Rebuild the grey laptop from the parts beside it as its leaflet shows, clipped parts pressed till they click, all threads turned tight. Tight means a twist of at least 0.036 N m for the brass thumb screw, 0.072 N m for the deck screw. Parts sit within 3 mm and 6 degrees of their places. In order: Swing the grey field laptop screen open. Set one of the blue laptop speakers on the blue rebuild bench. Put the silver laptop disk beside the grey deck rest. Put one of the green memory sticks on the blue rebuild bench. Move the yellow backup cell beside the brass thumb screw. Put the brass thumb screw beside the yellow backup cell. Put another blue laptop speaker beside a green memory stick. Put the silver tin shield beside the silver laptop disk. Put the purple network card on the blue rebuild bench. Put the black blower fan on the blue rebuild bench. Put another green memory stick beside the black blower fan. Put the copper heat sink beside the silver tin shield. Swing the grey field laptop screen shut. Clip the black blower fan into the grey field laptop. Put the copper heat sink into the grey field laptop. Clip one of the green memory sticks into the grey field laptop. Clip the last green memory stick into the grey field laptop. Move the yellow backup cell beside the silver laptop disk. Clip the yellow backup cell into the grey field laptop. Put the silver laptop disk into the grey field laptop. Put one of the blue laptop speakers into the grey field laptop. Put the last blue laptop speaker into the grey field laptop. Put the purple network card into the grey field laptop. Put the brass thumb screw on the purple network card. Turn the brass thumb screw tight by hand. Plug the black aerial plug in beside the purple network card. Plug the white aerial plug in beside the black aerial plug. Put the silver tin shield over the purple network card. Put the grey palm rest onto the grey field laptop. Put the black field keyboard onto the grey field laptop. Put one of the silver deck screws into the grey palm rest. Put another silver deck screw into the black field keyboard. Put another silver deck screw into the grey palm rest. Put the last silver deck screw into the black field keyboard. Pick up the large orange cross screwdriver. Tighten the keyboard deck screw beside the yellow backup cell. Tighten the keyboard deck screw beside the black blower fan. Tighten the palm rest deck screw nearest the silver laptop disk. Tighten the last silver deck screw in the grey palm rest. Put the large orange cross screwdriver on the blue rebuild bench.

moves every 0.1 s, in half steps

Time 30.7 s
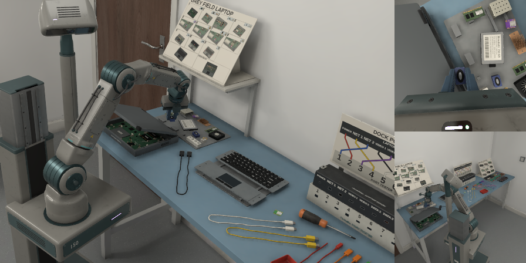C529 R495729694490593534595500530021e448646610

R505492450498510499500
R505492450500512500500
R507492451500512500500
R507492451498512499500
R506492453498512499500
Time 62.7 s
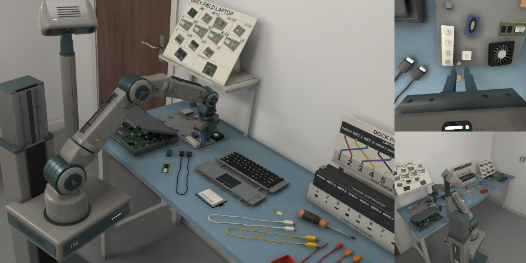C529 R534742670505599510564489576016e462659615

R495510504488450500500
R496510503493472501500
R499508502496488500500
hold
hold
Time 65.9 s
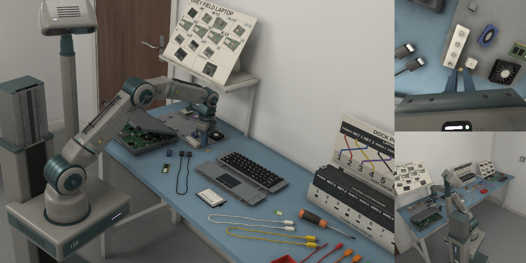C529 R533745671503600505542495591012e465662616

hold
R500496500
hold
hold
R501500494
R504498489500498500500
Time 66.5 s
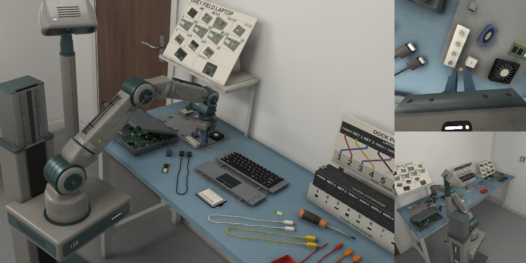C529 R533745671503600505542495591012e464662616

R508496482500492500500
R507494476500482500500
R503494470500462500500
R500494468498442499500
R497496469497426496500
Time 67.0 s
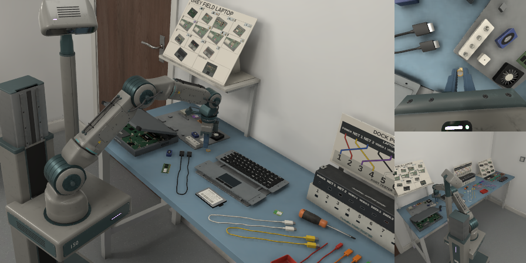C529 R534744664501600504509496600012e466660611

R495498468497418496500
R495498468497416496500
R494500469499414497500
R494500474498414499500
R496498479498414499500
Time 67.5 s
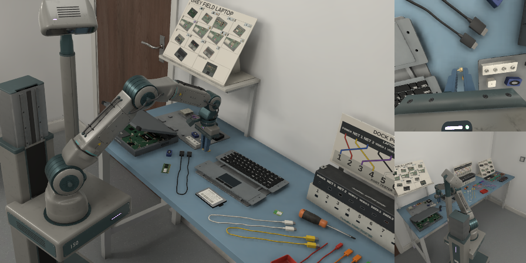C529 R533743656500600503436498576012e468656602

R498500487497414498500
R499498490497414498500
R499498493498414499500
R501500494498418499500
R500508496499434497500e507502492
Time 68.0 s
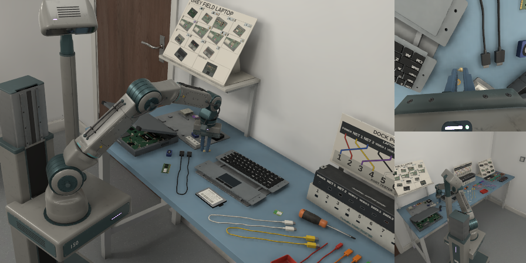C529 R533743654499600500400499510012e471657597

R497514496499452497500e504502497
R499514497500472500500e504504497
R501512498500488500500
R501508498
hold
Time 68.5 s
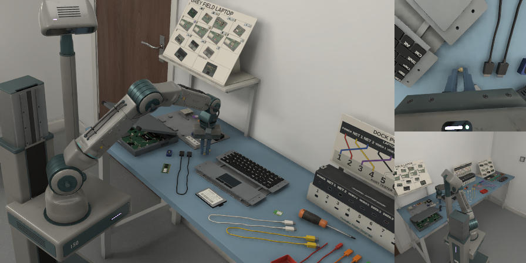C529 R533747653500600500400500492012e472658597

hold
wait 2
R500502500
R500506500
R500508500
R500508500
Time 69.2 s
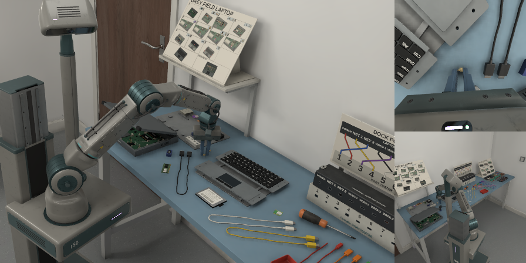C529 R533748653500600500400500492012e472658597

R499506502
R497506501
R498508499
R500500500
hold
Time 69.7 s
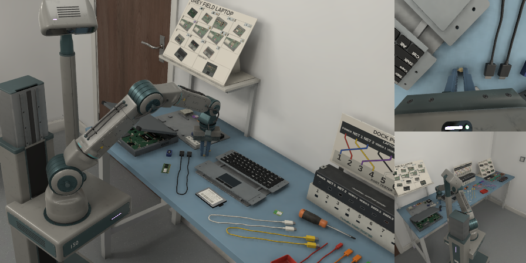C529 R533749654500600500400500492012e473658597

R500498500
hold
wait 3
R498500499500500500505
hold
hold
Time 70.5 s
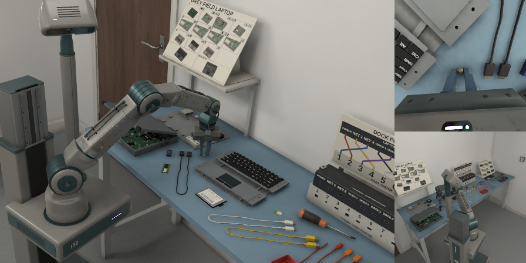C529 R532749653500600500400500492017e472658597

hold
hold
hold
R500498500
R500494500
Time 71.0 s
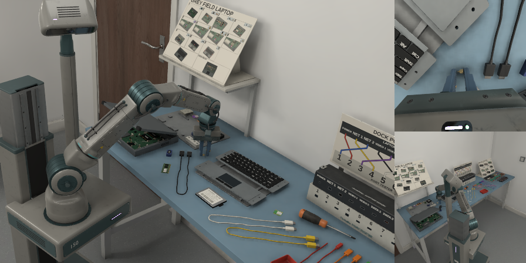C529 R532748653500600500400500492017e472658597

R500486500
R500470500
R500454500500498500500
R498440503500492500500
R496436511501482498529
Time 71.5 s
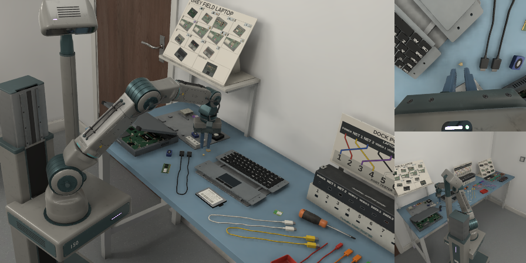C529 R532737654500600500401500488017e470656596

R491450525503462495500
R487468539503442490500
R483486550502428488500
R482494556503418486500
R482500556502414485500
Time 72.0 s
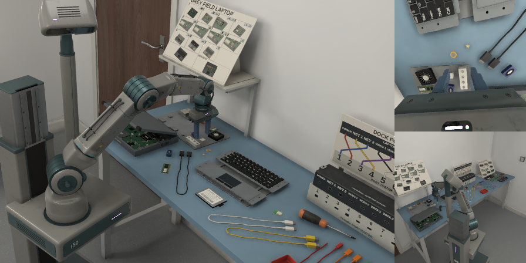C529 R529731666508600505426509433046e469654597

R482500556498414483500
R481500558497414480500
R483500559497414480500
R484498557494416478500
R487498559493418475500
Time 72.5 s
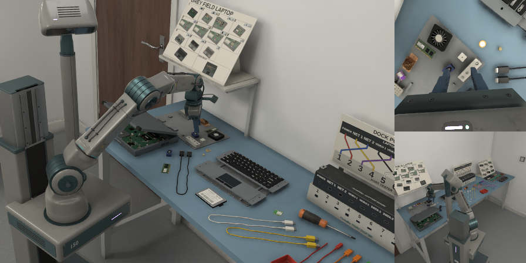C529 R524731682519597511498512401046e469656600

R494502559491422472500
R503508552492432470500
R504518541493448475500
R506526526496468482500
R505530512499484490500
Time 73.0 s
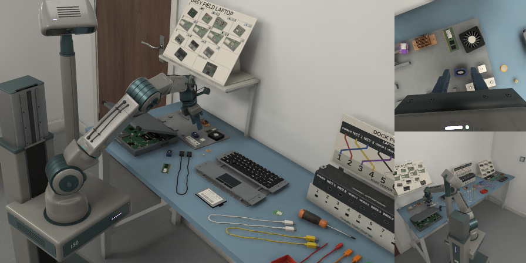C529 R525736693532593517546500411046e469659605

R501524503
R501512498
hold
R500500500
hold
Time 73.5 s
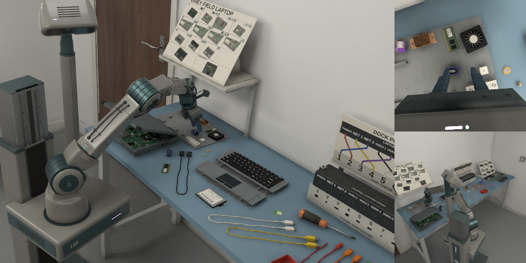C529 R525738693533593518547500412046e470660606

hold
hold
hold
R498498524502500492500
R495498550506498485500
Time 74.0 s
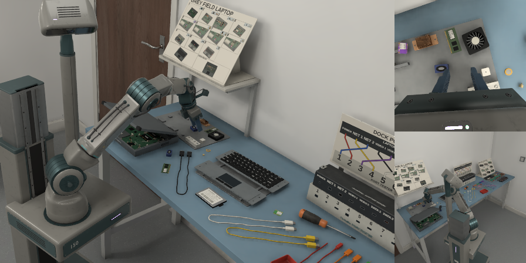C529 R525738696536591519547500412046e469660607

R492498562507498483500
R496498555508498486500
R496498535506498490500
hold
R499498502
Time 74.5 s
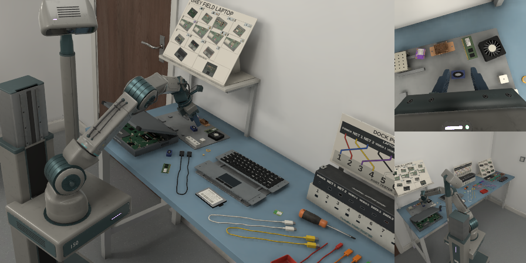C529 R524738706544587524549499413046e466662614

hold
R500502500
R499508502
R499520506
R500530509500502500500
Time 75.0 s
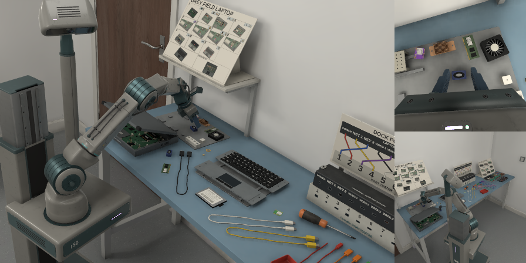C529 R524741707544587524549499413046e466663615

R501532507
R499524506
R499514502
hold
R501502498500500500484
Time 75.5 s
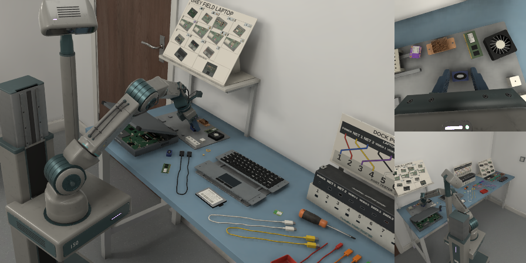C529 R524745708544587523548499412046e467665617

R500500500
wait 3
R500500500500500500494
hold
hold
R500498500
R498488499
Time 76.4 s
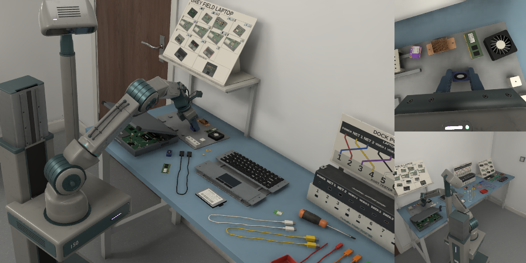C529 R524745708544587523548499412035e467666617

R499476497
R498454492500502500500
R492438482499508502500
R479442452499524502500
R466458419499540502500
